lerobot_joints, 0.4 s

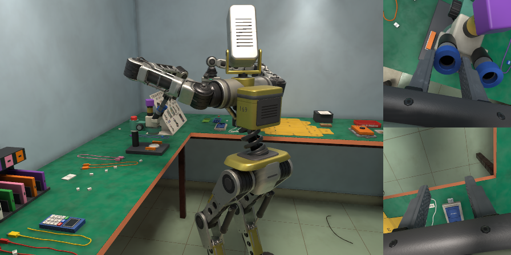R joints 103 33 -85 92 101 -101 104, 461 -134 272, 0 0 -100, 69 73 0, 48. L joints 121 46 -108 126 82 -97 -49, 413 226 255, 38 37 -85, 80 -59 10, 34. Torso joints 358. Base. Camera -917 867 540, 82 -51 -26, -53 -85 -1
{"right_j1.pos": 102.6, "right_j2.pos": 33.1, "right_j3.pos": -85.0, "right_j4.pos": 91.8, "right_j5.pos": 100.9, "right_j6.pos": -101.2, "right_j7.pos": 103.6, "right_grip.pos": 44, "left_j1.pos": 120.6, "left_j2.pos": 45.6, "left_j3.pos": -108.4, "left_j4.pos": 125.9, "left_j5.pos": 82.2, "left_j6.pos": -97.4, "left_j7.pos": -49.3, "left_grip.pos": 31, "t1.pos": 358.1, "forward.pos": 0.0, "left.pos": 0.0, "turn_left.pos": 0.0}

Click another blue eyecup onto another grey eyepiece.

{"right_j1.pos": 102.6, "right_j2.pos": 33.1, "right_j3.pos": -85.0, "right_j4.pos": 91.9, "right_j5.pos": 100.9, "right_j6.pos": -101.2, "right_j7.pos": 103.6, "right_grip.pos": 44, "left_j1.pos": 120.7, "left_j2.pos": 46.0, "left_j3.pos": -108.5, "left_j4.pos": 126.3, "left_j5.pos": 82.6, "left_j6.pos": -97.8, "left_j7.pos": -49.2, "left_grip.pos": 0, "t1.pos": 358.1, "forward.pos": 0.0, "left.pos": 0.0, "turn_left.pos": 0.0}
